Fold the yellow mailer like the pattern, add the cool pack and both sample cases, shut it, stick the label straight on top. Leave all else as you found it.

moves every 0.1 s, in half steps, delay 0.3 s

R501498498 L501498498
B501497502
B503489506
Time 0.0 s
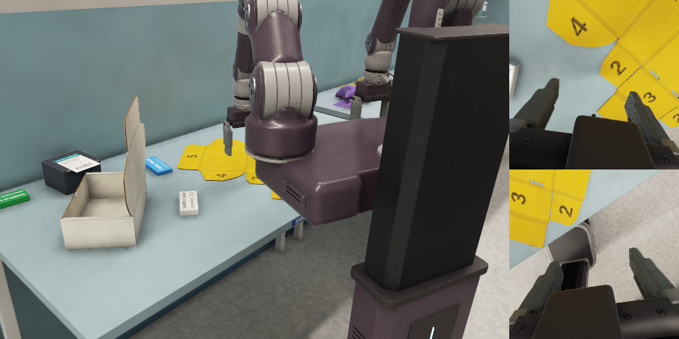C525 R583605550500600499589500546094e590487516 L495626550500600500589500545094e502513508

B506478512
B509467517
B511457523
B514449527
B516442531
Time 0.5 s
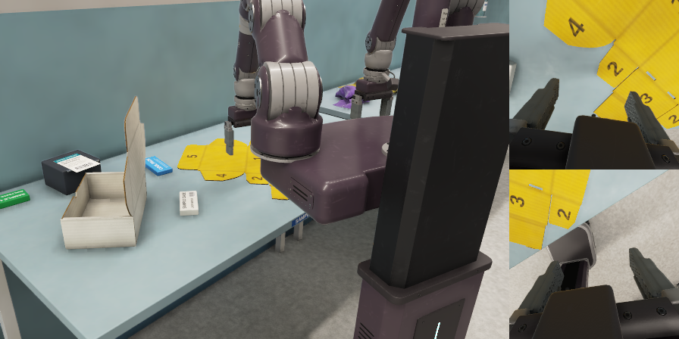C525 R584604554501600499588500548094e593488520 L497625552501600500588500547094e504513510

B518438533
B518436535
B519435535
B518436535
B517440532
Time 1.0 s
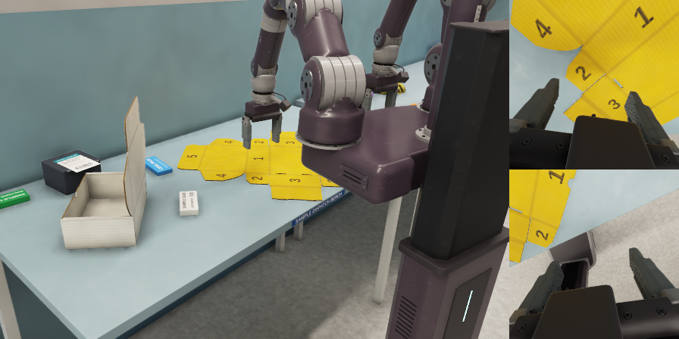C525 R596605581500600499581500558094e609488548 L510625568500600499582500557094e523513527

B516445530
L498498495 B514452526
B511460521
B507470516
B504482510
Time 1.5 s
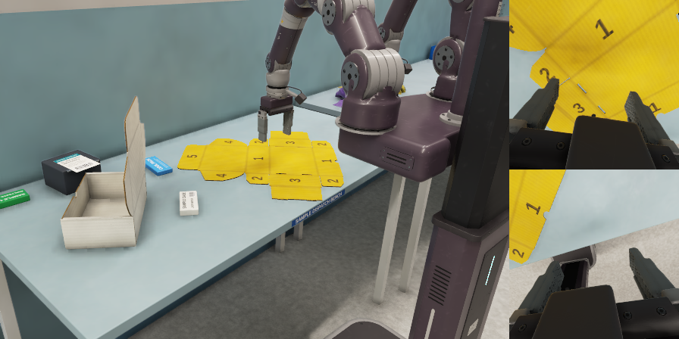C525 R604605605500600499575501566094e618487571 L519625582500600499575500566094e535513542

B502492504
hold
hold
hold
R502500501
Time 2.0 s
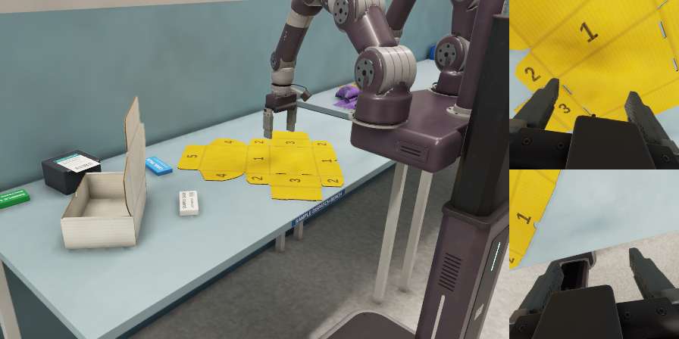C525 R606605614500600499572500569094e623487583 L522625588500600500572500569094e540512550

hold
hold
hold
hold
R501502498 L501502498
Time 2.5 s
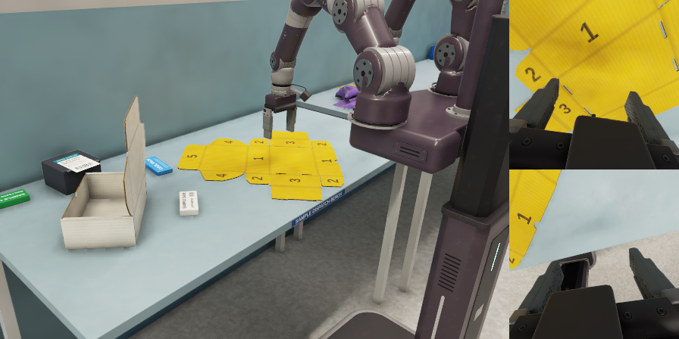C525 R606605614500600499572500569094e623488583 L522626588500600499572500569094e541513550

R501516498e499518502 L501516498e500518500
R501532498e500534500 L501532498e500536500
R501546498e499546502 L501546498e499546502
R501552498e495550507 L501552498e499550504
R501546498e497546503 L501548498e499548502
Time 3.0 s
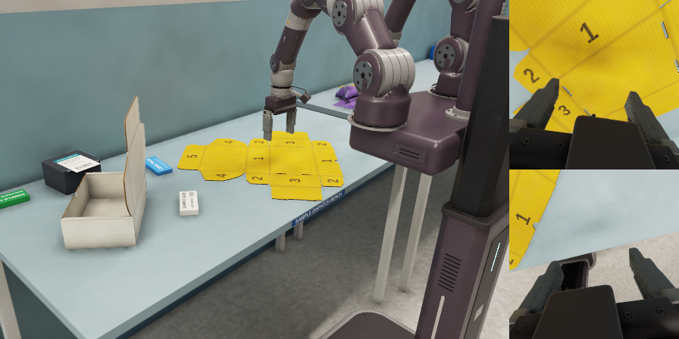C525 R606608614500600499572500569094e623489584 L522628588500600499572500569094e541514550

R501542498e500544500 L501540498e500544500
R501538496e501542498 L501536498e501540498
R501528496e503536492 L501528498e501534496
Re503520492
hold
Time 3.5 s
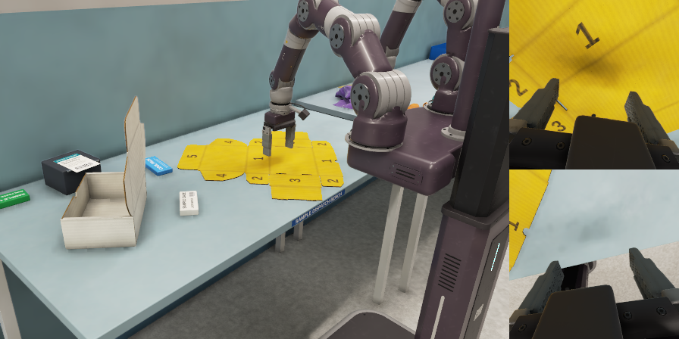C525 R606622614500600499572500569094e622503584 L522642588500600499572500569094e540529550

hold
hold
hold
R463512504500488500493 L500502483500486500492
R425526509500476500486 L501504468500472500483
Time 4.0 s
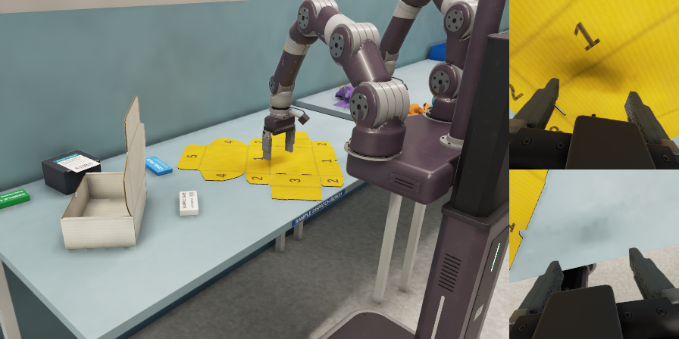C525 R606623614500600499572500569094e623506583 L522644588500600499572500569094e541531550

R409532512500470500500 L499504461500464500500
R408530514501470503493 L498502463500464500492
R409530512501470503500 L498502463500464500500
R409530510501468503492 L501502462500466500495
R409530512501468503500 L501504462500466500500
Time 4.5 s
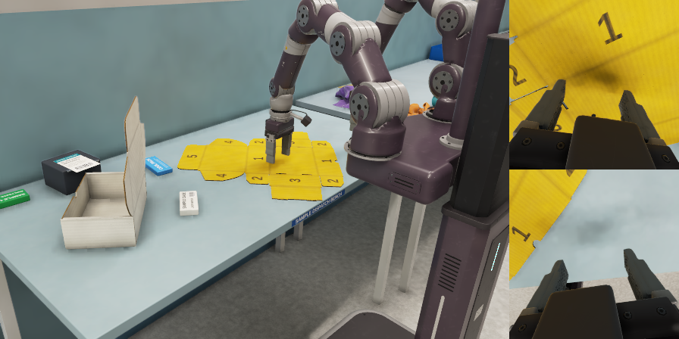C525 R589629616501600499557500582073e611512589 L522645581500600500554500584069e540529547

R408530514501470503500 L501504462500466500500
R409530512501470503500 L500504464500464500500
R409530512501470503500 L500502464500464500500
R411530512501470503500 L501502462500466500500
R410530514501470503500 L500504466500468500500
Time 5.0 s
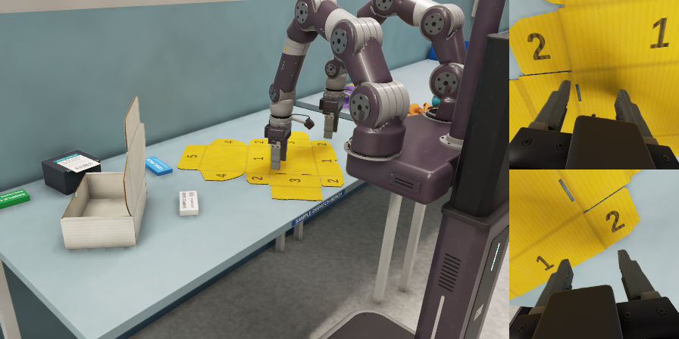C525 R564637620501600499533500595065e595524593 L522646572500600500525500597064e538526544

R410528514501470503500 L501514479500480500500
R415530512501470503500 L501522492
R447530506 L501520498
R480528501502494501500 L503514499
R497520501
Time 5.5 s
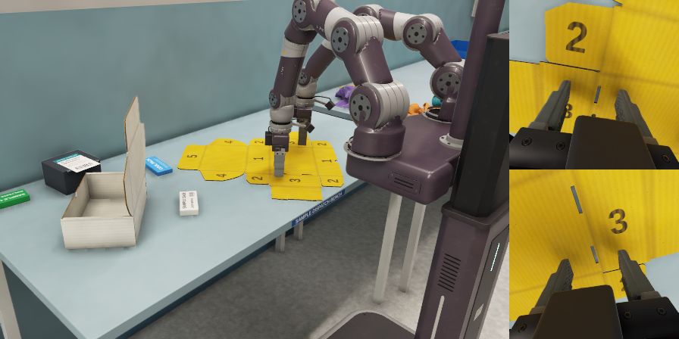C525 R541646623501600500506500600065e582540595 L522649565500600500503500600064e536527542

R503514499 L503504499
hold
hold
R502506501500500500500
R503506499 L500506500
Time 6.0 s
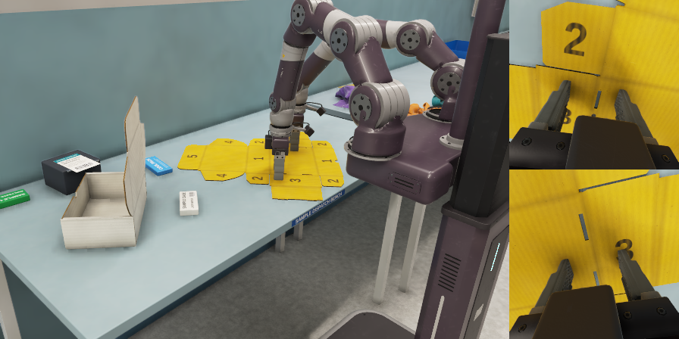C525 R538650624500600500503500600065e580545596 L522650565500600500503500600064e536528543

R511506498502508501500 L492506504500508500500
R520506497500516500500 L484506509500516500500
R530506494500526500500 L474506514500526500500
R535506491501532498500 L468506518500532500500
R539506486501536498500 L464506523500536500500
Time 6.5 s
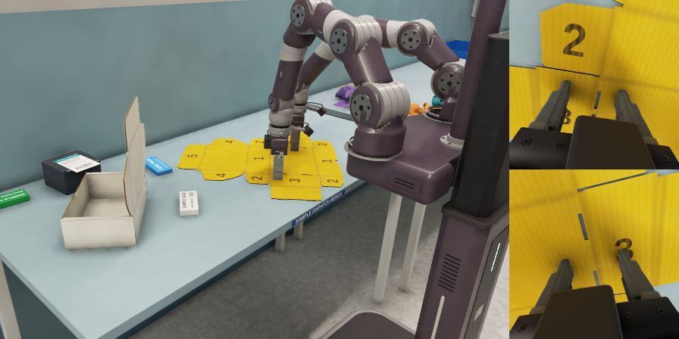C525 R539650624500600500507500600065e580544596 L521650566500600500507500600064e536529543

R540506484501536498500 L465506526502538501500
R538506482500536500500 L469506527502538501500
R537506479500538500500 L470506532500538500500
R537506475501538498500 L473506535500538500500
R537506473499538497500 L475506534502538501500
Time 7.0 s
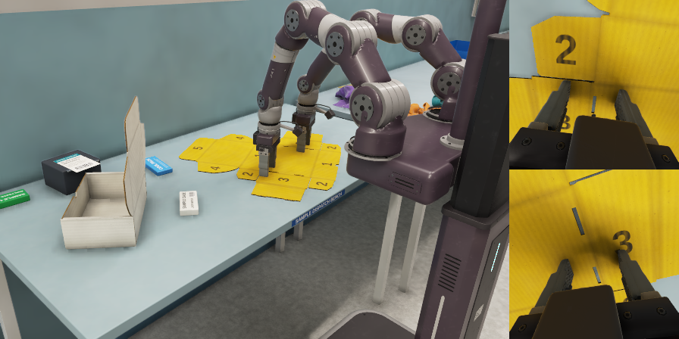C525 R548650621499600500539500592065e584539595 L512650572500600500539500592064e531532544

R533508474499536497500 L477506534501536503500
R528506474499534497500 L481506534502534501500
R524508475498528499500 L485506529500528500500
R518506481500520500500 L490506522500522500500
R514506486498512499500 L495506513502512501500
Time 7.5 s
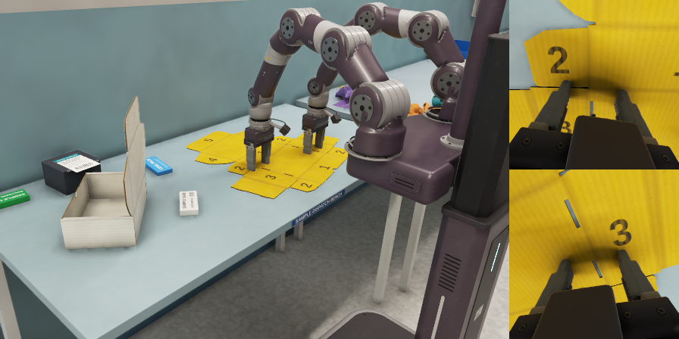C525 R555650616500600500565500576065e586535593 L506651580500600500565500576064e530536547

R507502492 L501500504
R504474499 L500474500
R499442508500500500500 L494444498501500503500
R494430528503498503500 L480428497504498506500
R489440547507498505500 L465434492508498507500
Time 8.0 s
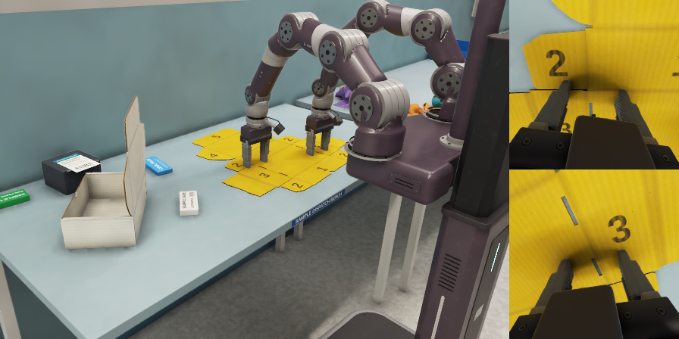C525 R558650612500600500574500567065e588533592 L504650584500600500574500567064e529539548

R483458564507498505500 L448446492510498508500
R480468574506498506500 L437456492508498507500
R481472576506498506500 L433460491508496507500
R482470574508498507500 L439462491508496507500
R481470572508498507500 L464474493504498506500
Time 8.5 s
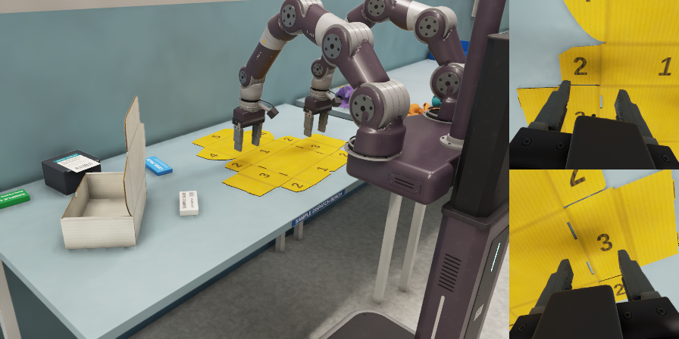C525 R554635626496600504573500568065e593526594 L493634583494600507573500568064e528528540

R484472569509498505500 L489490496
R490482545
hold
hold
hold
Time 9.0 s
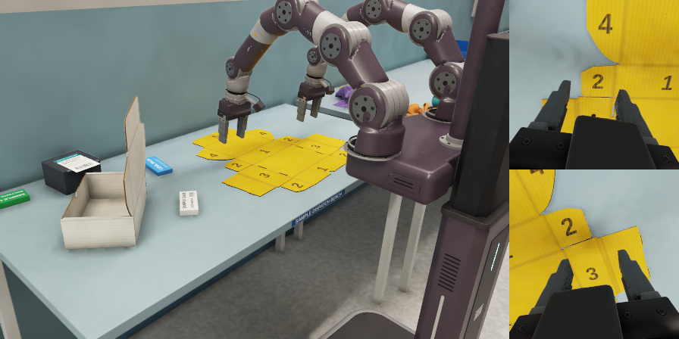C525 R550628643491599509572500569065e594528599 L484628582491599510572500569064e526526537

hold
hold
hold
R503498497 L503498499
hold
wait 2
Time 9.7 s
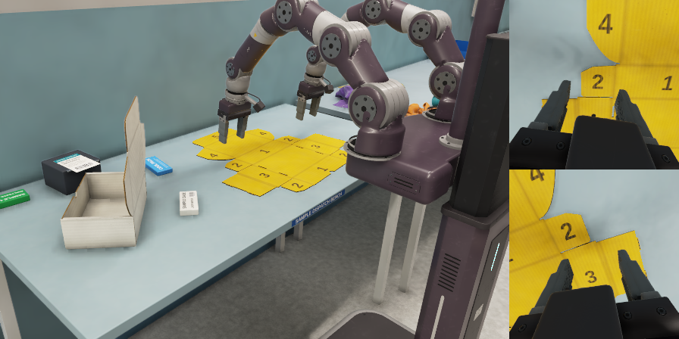C525 R549628644491599510572500569065e594528600 L484629582491599510572500569064e526526537

B500499501
B500491511
B500477528
B501465544
R507500505499500502500 B501459550
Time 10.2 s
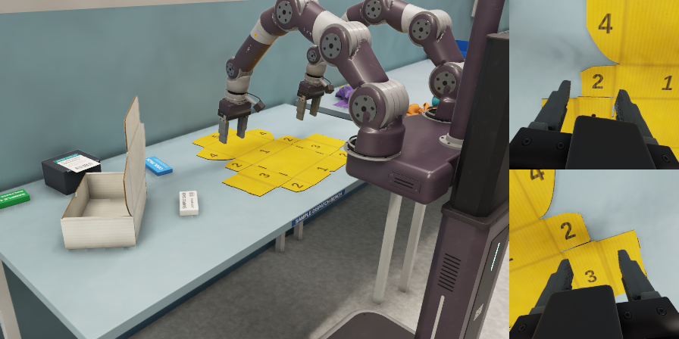C525 R549628643491599510571499570065e594528600 L484629581491599510571500570064e527526537

B501463546
B500474532
hold
hold
hold
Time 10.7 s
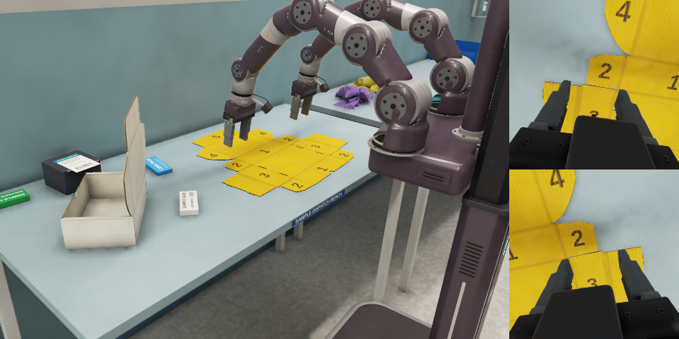C525 R543628646489599508560500580065e593528608 L488628575489599508560501580064e535526536

hold
hold
hold
hold
hold
